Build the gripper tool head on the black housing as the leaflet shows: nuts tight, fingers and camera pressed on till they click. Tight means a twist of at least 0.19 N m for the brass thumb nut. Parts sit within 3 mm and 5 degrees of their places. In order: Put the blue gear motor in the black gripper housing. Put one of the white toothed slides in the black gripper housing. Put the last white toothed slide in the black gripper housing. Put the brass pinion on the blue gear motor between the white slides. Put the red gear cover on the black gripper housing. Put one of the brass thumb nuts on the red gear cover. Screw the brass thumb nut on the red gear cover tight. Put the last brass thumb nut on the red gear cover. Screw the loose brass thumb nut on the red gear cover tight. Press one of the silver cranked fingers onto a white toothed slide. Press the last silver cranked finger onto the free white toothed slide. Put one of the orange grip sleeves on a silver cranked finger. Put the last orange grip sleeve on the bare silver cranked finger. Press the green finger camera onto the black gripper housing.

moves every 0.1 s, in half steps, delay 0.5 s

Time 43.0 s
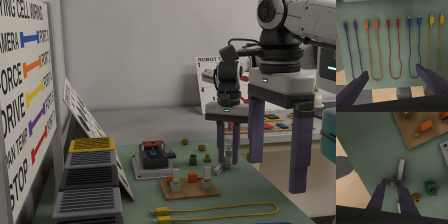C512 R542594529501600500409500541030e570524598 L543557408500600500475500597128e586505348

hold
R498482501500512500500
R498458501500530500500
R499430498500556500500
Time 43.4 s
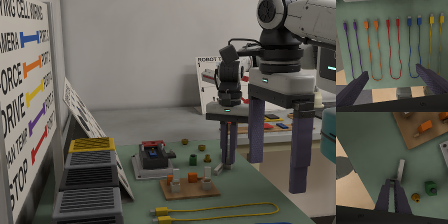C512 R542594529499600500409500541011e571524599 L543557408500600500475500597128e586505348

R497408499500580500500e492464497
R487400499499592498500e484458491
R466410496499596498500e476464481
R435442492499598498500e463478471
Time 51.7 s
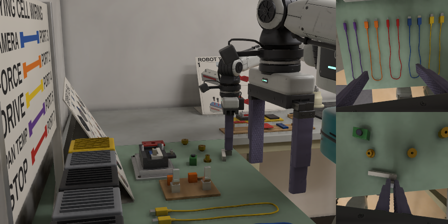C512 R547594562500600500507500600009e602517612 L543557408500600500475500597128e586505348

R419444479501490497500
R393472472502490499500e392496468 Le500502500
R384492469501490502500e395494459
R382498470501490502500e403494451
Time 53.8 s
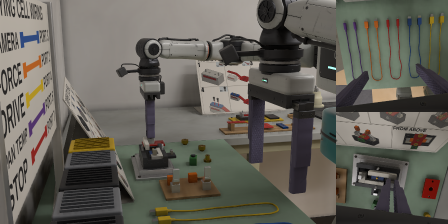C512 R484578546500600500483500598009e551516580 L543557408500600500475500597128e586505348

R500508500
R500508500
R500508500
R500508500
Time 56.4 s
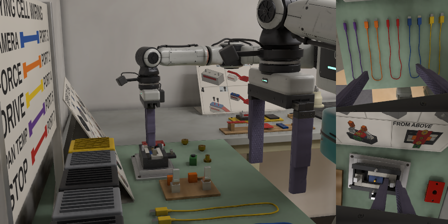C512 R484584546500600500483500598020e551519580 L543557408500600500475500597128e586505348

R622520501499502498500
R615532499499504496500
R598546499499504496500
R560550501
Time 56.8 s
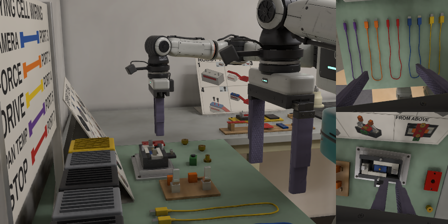C512 R494577546500600500484500599020e556517587 L543557408500600500475500597128e586505348

R525546499
R506528498
R502510499
hold
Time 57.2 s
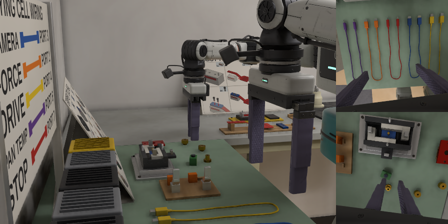C512 R520581546499600500486500599032e572518600 L543557408500600500475500597128e586505348

hold
R498514501
R498528501
R500530500
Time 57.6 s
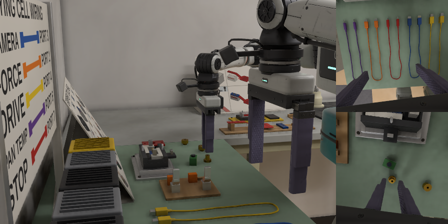C512 R528590546500600500487500599032e577520603 L543557408500600500475500597128e586505348

R500522500
R500512500
hold
hold
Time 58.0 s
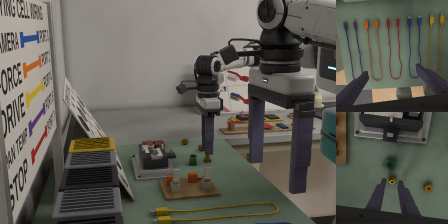C512 R528593546500600500487500599032e577521603 L543557408500600500475500597128e586505348

R500500500500502500468
hold
hold
hold
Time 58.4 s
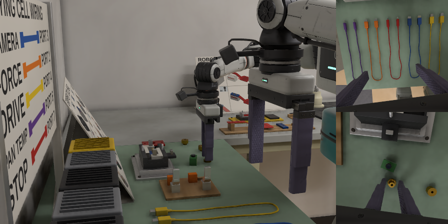C512 R528597546500600500487500599032e577522603 L543557408500600500475500597128e586505348

hold
hold
hold
hold
R500482500
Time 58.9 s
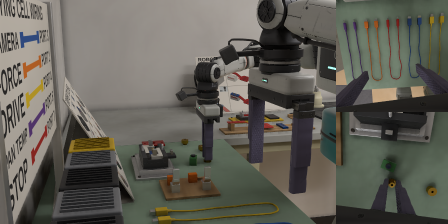C512 R528597546500600500488500599013e577522603 L543557408500600500475500597128e586505348

R500458500
R500430500500502500500
R497408499500506500500e496470500
R474406493500506500500e474468486
R446420486500506500500
R417454478502506499500
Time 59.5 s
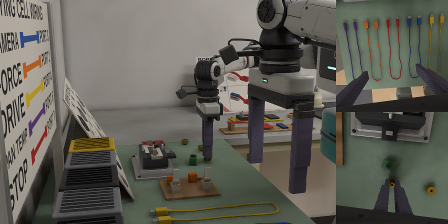C512 R528594546500600500488500599013e577522603 L543557408500600500475500597128e586505348

R395486471502506499500
R388500470500506500500
R388504470499506503500
R395516471500504504500e442498430
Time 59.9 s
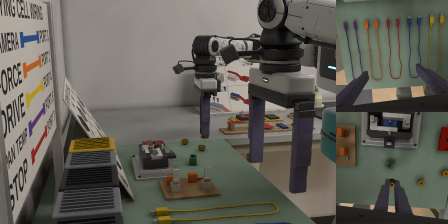C512 R526577545499600500491500600013e575516602 L543557408500600500475500597128e585505348

R410530476501504504500e454500436
R444540487501504504500
R475540497
R494526500
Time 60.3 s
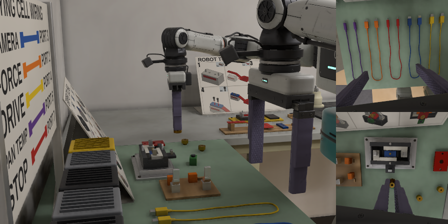C512 R502571539502600499496501600013e559515589 L543557408500600500475500597128e586505348

hold
R500502500
hold
hold
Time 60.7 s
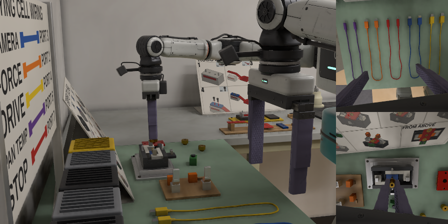C512 R486577534501600500499500600013e548516576 L543557408500600500475500597128e586505348

R500506500500502500500
R501510502
R501510502
R500510500
R500510500
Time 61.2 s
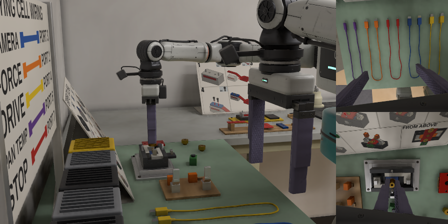C512 R485579534500600500499500600013e548517576 L543557408500600500475500597128e586505348

R500510500
R500510500
R500510500
R500510500
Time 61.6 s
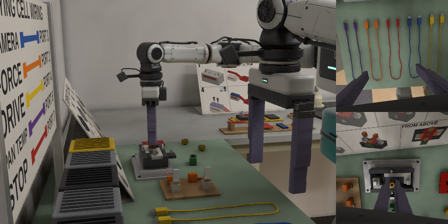C512 R486581534500600500500500600013e548518576 L543557408500600500475500597128e586505348

R500510500
R500506500
hold
hold
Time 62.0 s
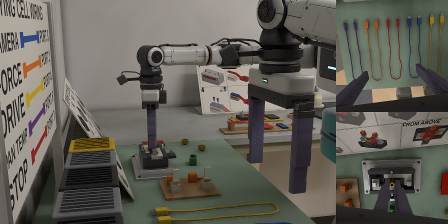C512 R486583534500600500500500600013e548519576 L543557408500600500475500597128e586505348

R500502500500500500514
R500500500500500500511
hold
hold
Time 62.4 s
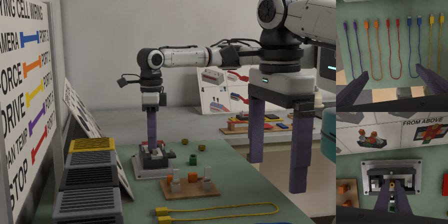C512 R486585534500600500500500600013e548520576 L543557408500600500475500597128e586505348

hold
hold
hold
hold
hold
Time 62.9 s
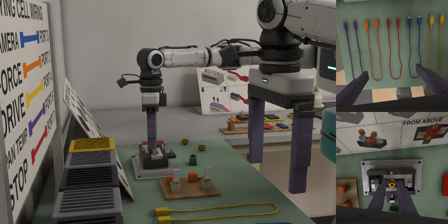C512 R486585535500600500500500600027e548520576 L543557408500600500475500597128e586505348

R500486500
R500470504500504500500
R500460522500520500500
R498460546500540500540
R497474578500558500540
R496492604500568500540e527492539
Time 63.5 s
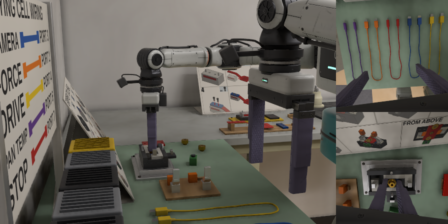C512 R486585534500600500500500600024e548520576 L543557408500600500475500597128e586505348

R494502615500572500540e529494538
R495502617500574500540e525498533
R496504615500574500540e523502528
R497510610502574499527e517504517
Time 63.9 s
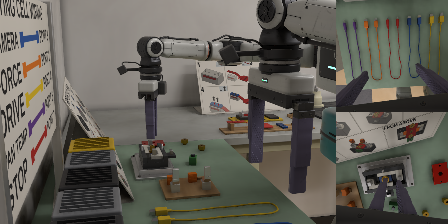C512 R485576542500600500522500598024e550517578 L543557408500600500475500597128e586505348

R496540585502570499500e510512509
R497568555500564500500
R499568526500546500500
R500550506503528501500
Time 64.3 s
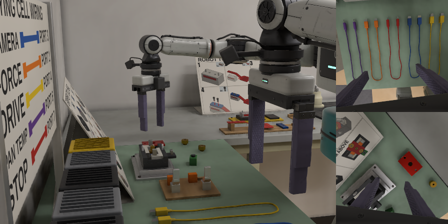C512 R484576567500600499571501571078e556516586 L543557408500600500475500597128e586505348

R499524498503512501500
hold
R500500500500500500500
hold
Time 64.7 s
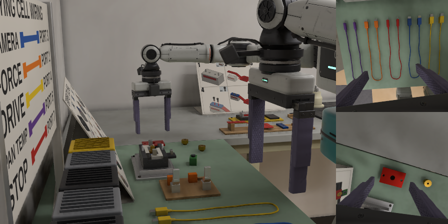C512 R484587584501600499596500527094e558519589 L543557408500600500475500597128e586505348

R500502500
R499512498
R499522498
R500526500
R500522500
R500512500
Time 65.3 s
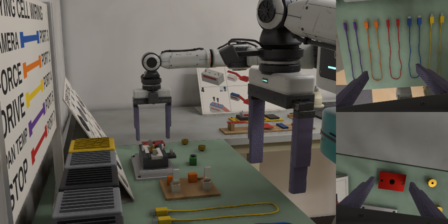C512 R484591584500600500598500518094e558521589 L543557408500600500475500597128e586505348

hold
hold
R500500500500500500470
hold
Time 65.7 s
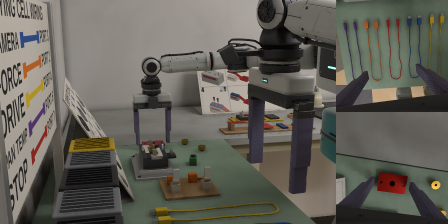C512 R484596584500600500598500518094e558523588 L543557408500600500475500597128e586505348

hold
hold
hold
hold
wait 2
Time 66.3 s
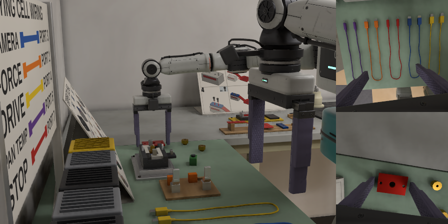C512 R484597583500600500598500518088e558524588 L543557408500600500475500597128e586505348

R500482500
R500460494
R501440470
R503430439e495468498
R505440411500502500500
R506458391
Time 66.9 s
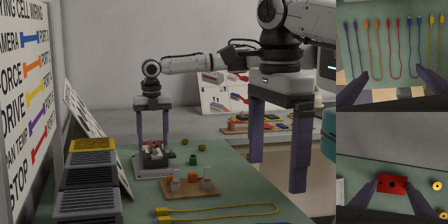C512 R484597583501600500598499518076e558524588 L543557408500600500475500597128e586505348

R505470383
R504474381
R503482383
R502494392e469496456
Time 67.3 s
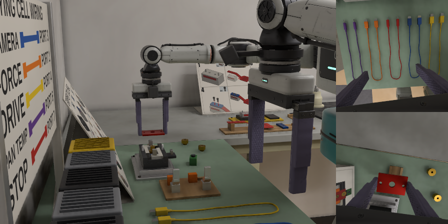C512 R484583574500600500598500518076e558519589 L543557408500600500475500597128e586505348

R504512426e481498471
R503524463
R500520487
R499508498
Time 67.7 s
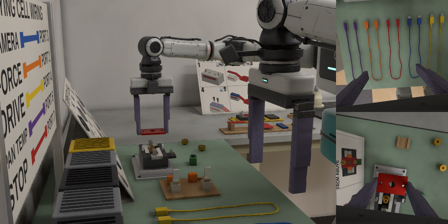C512 R485577548500600501598500517076e553517583 L543557408500600500475500597128e585506348

hold
hold
hold
R500504500500502500500
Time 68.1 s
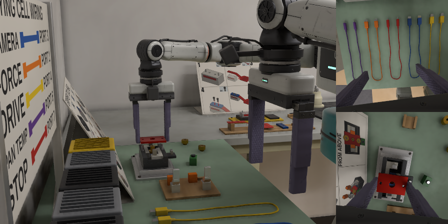C512 R486580534500600500598500518076e548517576 L543557408500600500475500597128e585505348

R500508500
R500510500
R500510500
R500510500
R500510500
R500510500
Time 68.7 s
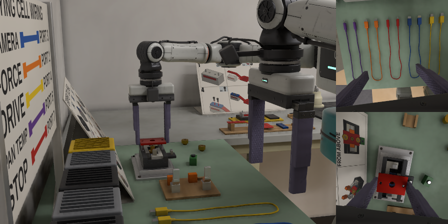C512 R486580534500600500599500517076e548518576 L543557408500600500475500597128e586505348

R500510500
R500508500
R500508500
R500508500
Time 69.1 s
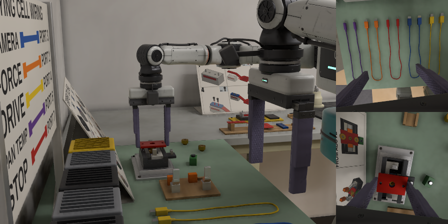C512 R486583534500600500599500517076e548519576 L543557408500600500475500597128e586505348

R500508500
R500506500
hold
hold
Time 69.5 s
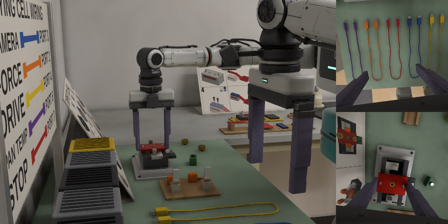C512 R486585534500600500599500517076e548520576 L543557408500600500475500597128e586505348

R500502500500500500514
R500500500500500500512
hold
hold
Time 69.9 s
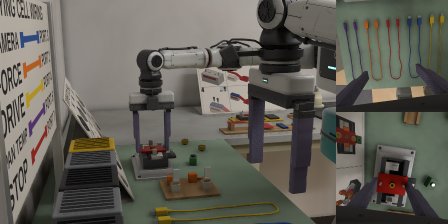C512 R486586534500600500599500517076e548520576 L543557408500600500475500597128e586505348

hold
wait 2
R500486500500498500500
R503470503500492500500
R513454512500468500500
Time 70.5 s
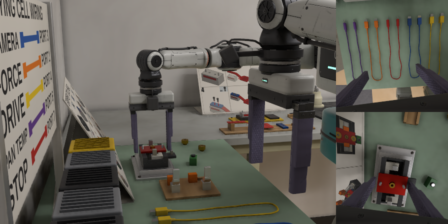C512 R486586534500600500599500517088e548520576 L543557408500600500475500597128e586505348

R530448527500444500460
R551458549500426500460
R568476566500414500460e558490574
R575490574499410498500e571494576
R577498574499412498500e575498568
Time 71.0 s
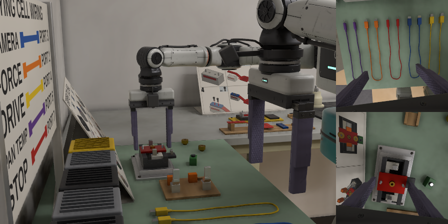C512 R486583534500600500598500519088e548519576 L543557408500600500475500597128e586505348

R577502574501412497500e579500562
R577504574501410497471e582500554
R576516572501410497500
R570532568501410497500
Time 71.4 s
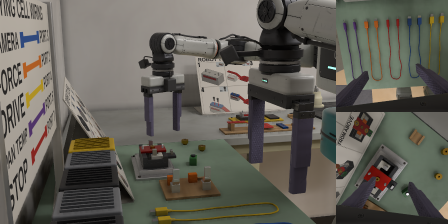C512 R496574544499600500574501567088e557516588 L543557408500600500475500597128e586505348

R554556552501414497500
R534572534501422497500
R517564517500442500500
R507544506500466500500
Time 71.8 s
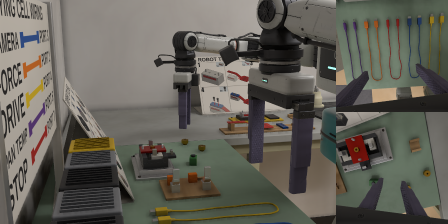C512 R513574561499600500515501599048e576516602 L543557408500600500475500597128e586505348

R503522501500484500500
hold
hold
hold
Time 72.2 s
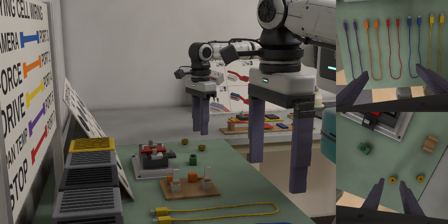C512 R525585572500600500452500588042e590518609 L543557408500600500475500597128e586505348

R500512500
R500524500500498500500
R500528500
R499522498
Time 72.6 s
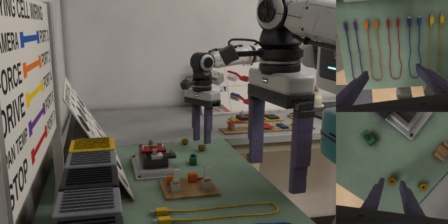C512 R526591573500600500438500579042e592518609 L543557408500600500475500597128e586505348

R500512500
R500504500
hold
R500500500500500500470
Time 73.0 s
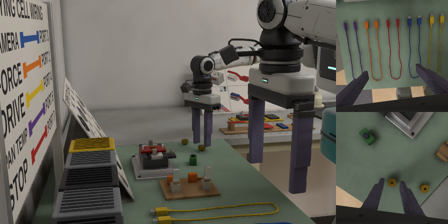C512 R526594573500600500438500578042e591519609 L543557408500600500475500597128e586505348

hold
hold
hold
hold
hold
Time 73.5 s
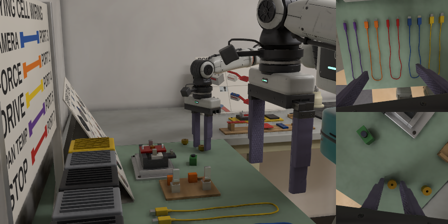C512 R526597573500600500438500578042e591520609 L543557408500600500475500597128e586505348

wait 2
R499486498500490500500
R497470497500474500500
R489458487500450500500
R480452475500428500500
R468454465502416499500e456492486
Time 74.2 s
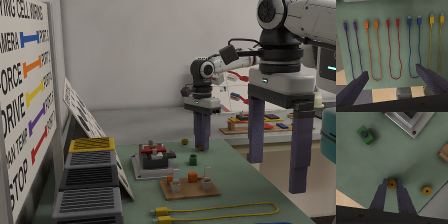C512 R526597573500600500438500578024e591520609 L543557408500600500475500597128e586505348

R462462457502410499500
R458468452500408500500
R456474450500408500500
R453476449501408502500
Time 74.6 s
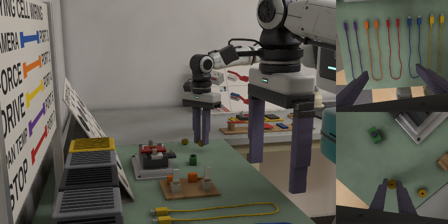C512 R525591572500600499422500563024e590519609 L543557408500600500475500597128e586505348

R455478449499408503500
R455478449498408501500e448490464
R455478449500408500500e448486460
R455480449501408502500e450492457
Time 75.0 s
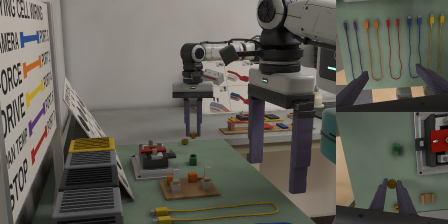C512 R517583563501600500400501501024e579518604 L543557408500600500475500597128e585505348

R455484449501410502500e453496454
R456490450498412501500e456494452
R459498453498418501500
R473512469501440502500
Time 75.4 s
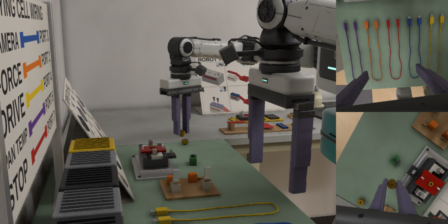C512 R508578553500600500418500442024e566517596 L543557408500600500475500597128e585505348

R488522485501466502500
R497516497499484503500
hold
R500500500500500500500
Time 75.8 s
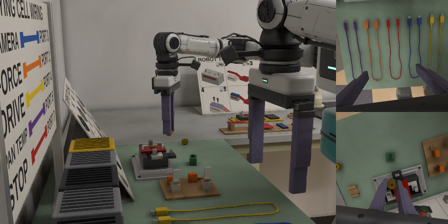C512 R497574540501600500482500402024e555515586 L543557408500600500475500597128e585505348

hold
hold
R500500500
R500504500
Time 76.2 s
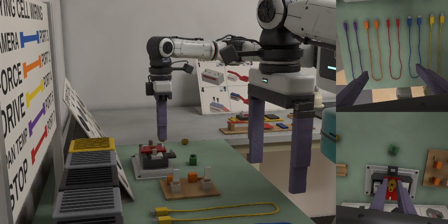C512 R493577536500600500514500401024e552517582 L543557408500600500475500597128e586505348

R500508500
R500510500
R500510500
R500508500
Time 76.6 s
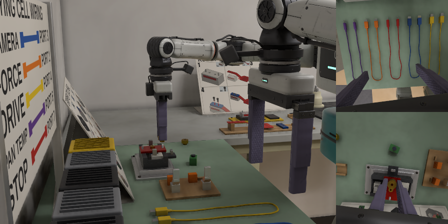C512 R493577536500600500514500401024e552517582 L543557408500600500475500597128e586505348

R500508500
R500508500
R500506500
R500504500
